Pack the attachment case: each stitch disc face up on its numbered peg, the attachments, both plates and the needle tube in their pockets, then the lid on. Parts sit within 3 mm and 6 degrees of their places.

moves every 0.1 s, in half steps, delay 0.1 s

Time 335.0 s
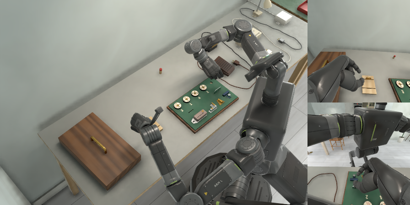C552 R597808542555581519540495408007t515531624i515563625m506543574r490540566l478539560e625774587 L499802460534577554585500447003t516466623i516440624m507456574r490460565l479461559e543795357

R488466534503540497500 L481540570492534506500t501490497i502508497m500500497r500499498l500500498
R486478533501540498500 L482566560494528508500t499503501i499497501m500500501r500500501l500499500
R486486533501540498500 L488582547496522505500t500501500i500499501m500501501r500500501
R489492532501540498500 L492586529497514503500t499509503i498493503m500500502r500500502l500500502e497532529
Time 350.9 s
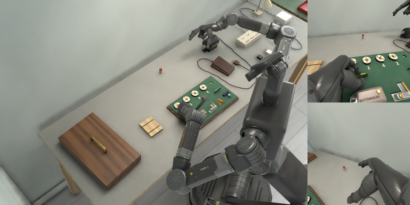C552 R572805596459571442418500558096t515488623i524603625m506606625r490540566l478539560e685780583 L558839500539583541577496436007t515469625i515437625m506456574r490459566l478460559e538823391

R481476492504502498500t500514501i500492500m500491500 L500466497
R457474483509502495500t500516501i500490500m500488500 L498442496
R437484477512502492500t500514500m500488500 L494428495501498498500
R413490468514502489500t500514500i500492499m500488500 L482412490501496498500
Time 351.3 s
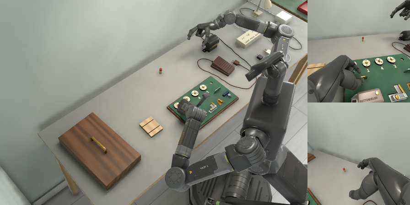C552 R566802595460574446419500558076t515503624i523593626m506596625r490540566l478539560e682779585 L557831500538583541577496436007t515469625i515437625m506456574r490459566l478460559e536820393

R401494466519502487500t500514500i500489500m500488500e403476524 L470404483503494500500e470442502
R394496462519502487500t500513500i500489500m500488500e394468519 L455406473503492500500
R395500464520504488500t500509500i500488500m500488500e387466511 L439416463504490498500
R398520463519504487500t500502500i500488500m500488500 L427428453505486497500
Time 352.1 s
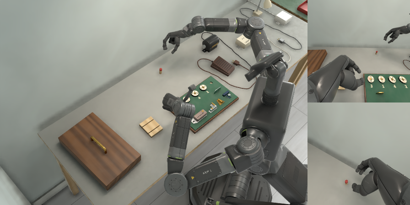C552 R528811583474590466421500561034t515522624i523572626m506572625r490540566l478539560e641771590 L533803486533579552586497449007t515469625i515437625m506456574r490459566l478460559e532803381

R475582490t500503500i500497500m500498500e461516494 L428492415508480499500
R489568494t501510498i500494499m500494499r500501498l500500498 L433496412508480499500
R497558497t500499500i500501500m500501500r501500500l500499500 L438498405508480499500
R500542497i500503500m500502500r500500501l500500501 L446500402507480498500
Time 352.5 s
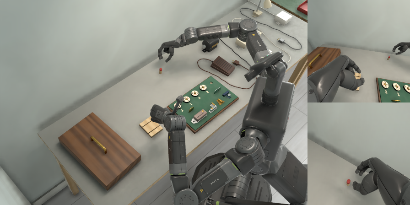C552 R523827582476592469421500561022t516529623i523566625m506567625r490540565l479539558e633775589 L518801469526575561593499462007t515469625i515437625m506456574r490459566l478460559e540801363

R500526497501500498500l500500501 L451502398507480498500
R500510500 L461500406506482499500
L470502413506486499500
R503498500 L479506431506488499500
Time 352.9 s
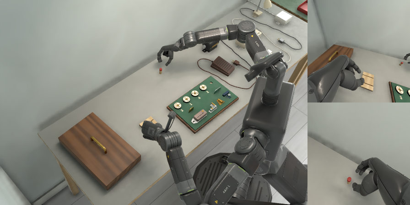C552 R523832582477592469421500561032t515523624i523570625m506570625r490540566l478539560e632777589 L508802450518572567597499475007t515469625i515437625m506456574r490459566l478460559e554794345

L485512446504490501500
L492514465
L497516482500498500500
L501510493
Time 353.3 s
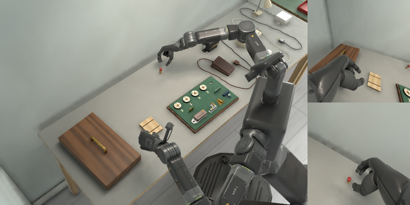C552 R523832582476592469421500561032t515523624i523570625m506570625r490540566l478539560e632777589 L504804440514570570598500480007t515469625i515437625m506456574r490459566l478460559e564785337

hold
hold
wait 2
L502498501
hold
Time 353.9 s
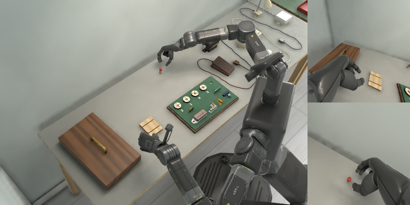C552 R523832582476592469421500561032t515523624i523570625m506570625r490540566l478539560e632777589 L504805440514570569598500480007t515469625i515437625m506456574r490459566l478460559e565784336

R502498501
hold
R502498501
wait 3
R498506493502502504500
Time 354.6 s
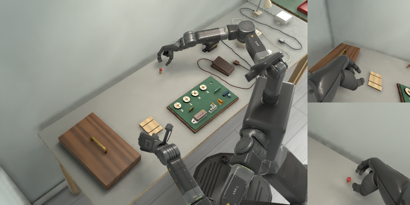C552 R523832582476592469421500561032t515523624i523570625m506570625r490540566l478539560e632777589 L504805440514571569598500480007t515469625i515437625m506456574r490459566l478460559e565784336

R493514484503502505500
R489524476505500507500
R486530476505498509500
R489536478505498507500
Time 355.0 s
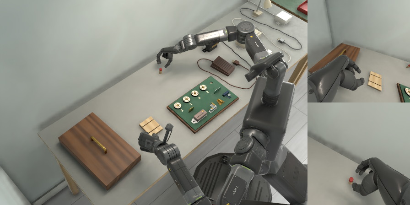C552 R521835580473592471422497562032t515523624i523570625m506570625r490540566l478539560e631779589 L504805440514571569598500480007t515469625i515437625m506456574r490459566l478460559e565784336

R494534485503500505500t500502500i500498500m500498500 L503498500
R496526492i500500501m500499500
R500518497t501506500i500498500m500498500r500500498l501500499e494504498
Rt500503500i500497500m500498500r501500500l501500500
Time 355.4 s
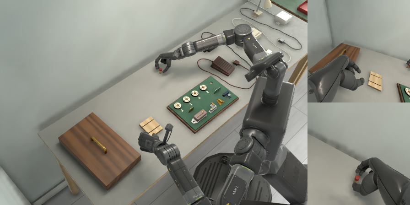C552 R519841576470592473421492561030t515524624i523570625m506569625r490540566l478539560e629783588 L504805440514570569598500480007t515469625i515437625m506456574r490459566l478460559e565784336

R503500500t500503500r500500499
Rt499499500r500500501
Rt500503500i500495500m500496500
hold
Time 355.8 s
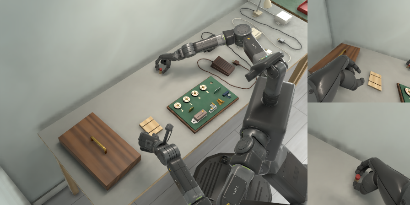C552 R519843576470592473421492561024t515528624i523567625m506567625r490540566l479539559e629782588 L504805440514570569598500480007t515469625i515437625m506456574r490459566l478460559e565784336

Ri500495500m500496500
Rt500503500i500495500m500496500
Rt500503500i500495500m500496500
Rt500503500i500495500m500496500
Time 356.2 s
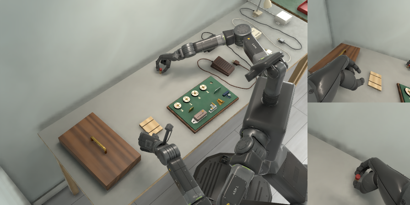C552 R519843576470592473421492561016t515531624i524561626m506562625r490540566l479539560e629782588 L504805440514570569598500480007t515469625i515437625m506456574r490459566l478460559e565784336

Rt500503500i500494500m500496500
Rt500499500i500494500m500495500
Rt500503499i500498499m500499499
Rt500509497i499498498m500499498r500500498l500500498
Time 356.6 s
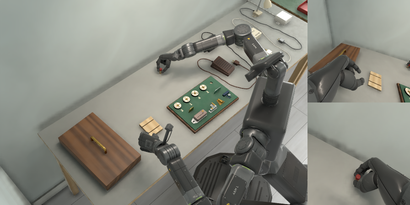C552 R519843576470592473421492561010t515532625i524556626m506558626r490540566l479539560e629782588 L504805440514570569598500480007t515469625i515437625m506456574r490459566l478460559e565784336

Rt501514496i499498498m500498498r500500497l500500497
Ri499496498m500496498r500500497
Rt501509497m500495498r500500497l501500497
Ri499495498m500494498r500500497
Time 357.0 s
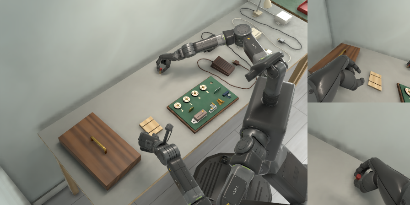C552 R519843576470592473421492561008t515535624i524556625m506559625r490540563l479539557e629782588 L504805440514570569598500480007t515469625i515437625m506456574r490459566l478460559e565784336

Rr500500497l501501498
Rr500500497l500500498
hold
Rt501510498r500501497l500500498
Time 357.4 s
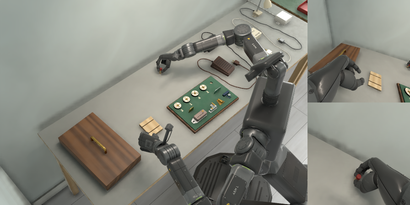C552 R519843576470592473421492561008t515534623i524555625m507559625r490540560l479540555e629782588 L504805440514570569598500480007t515469625i515437625m506456574r490459566l478460559e565784336

hold
hold
Rr499501499l500501499
R500496500
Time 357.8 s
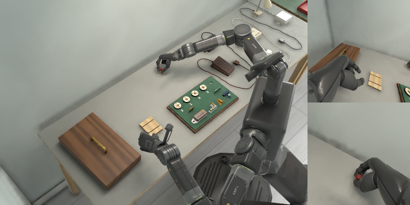C552 R519843576470592473421492561008t515534624i524556625m507559625r490541557l479540552e629782588 L504805440514570569598500480007t515469625i515437625m506456574r490459566l478460559e565784336

R500484500
R504468501t502510497r500502499l500501499
R516450505502498501500
R535442511500496500500
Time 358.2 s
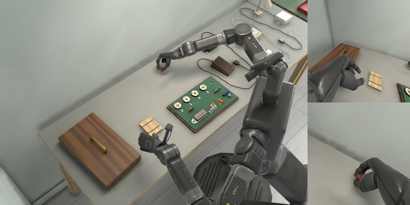C552 R519839576470592473421492561008t516534624i524556625m507559625r490542556l478541551e629781588 L504805440514570569598500480007t515469625i515437625m506456574r490459566l478460559e565784336

R563446521500492500500
R588462525500488500500
R603478525500486500500
R610490517500484500500
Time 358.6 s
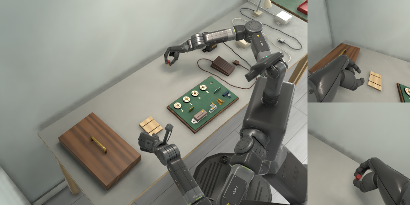C552 R533830580471592472418491556008t516534624i524556625m507558625r490543556l478541551e642778591 L504805440514570570598500480007t515469625i515437625m506456574r490459566l478460559e565784336

R609496506500482500500
R612500496498482499500
R610500482498482499500
R607500471498482499500
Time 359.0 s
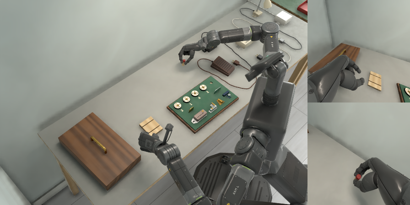C552 R552829581474592470413491548008t516534624i524556625m507558625r490543556l478541551e665779590 L505805440514570569598500480007t515469625i515437625m506456574r490459566l478460559e565784336

R603498460500482500500
R599500449498482499500e593510465
R592500438498482499500e586514462
R583502433498482499500e576516461
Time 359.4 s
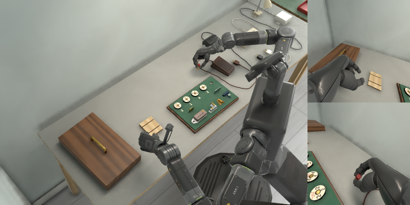C552 R574829573478592467407491537008t516534624i524556625m507558625r490543556l478541551e685781583 L505805440514570570598500480007t515469625i515437625m506456574r490459566l478460559e565785336

R574502431500484500500e567512459
R562504434498488499500t500510497i499496499e556510463
R546516447498490499500e538506472
R528524463
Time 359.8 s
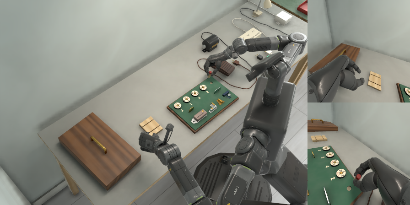C552 R589830560481592465404491527008t516534624i524556625m507558625r490543556l478541551e699783575 L505805440514570570598500480007t515469625i515437625m506456574r490459566l478460559e565784336

R514524480498496499500
R505522491
hold
R499504502
